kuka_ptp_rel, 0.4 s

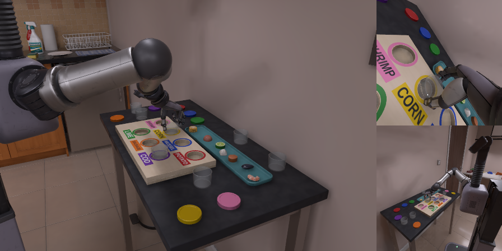R joints 120 48 47 123 55 58 -87, 487 -125 912, 0 0 -100, 99 -10 0, 49, tips 13 7 105, 20 70 105, 5 67 106, -9 35 47. Torso joints 757. Base. Camera -124 -900 1336, 61 69 -40, 74 -67 -2

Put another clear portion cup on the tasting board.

PTP_REL {A1 2.46, A2 0.41, A3 0.53, A4 0.34, A5 3.12, A6 0.68, A7 -1.99}
GRIP(59.8)
SET_thumb({thumb_x 0.0, thumb_y -1.8, thumb_z 0.1})
SET_index({index_x 0.0, index_y 4.3, index_z 0.0})
SET_middle({middle_x 0.0, middle_y 6.3, middle_z 0.0})
SET_ring({ring_x 0.0, ring_y -0.8, ring_z 6.4})
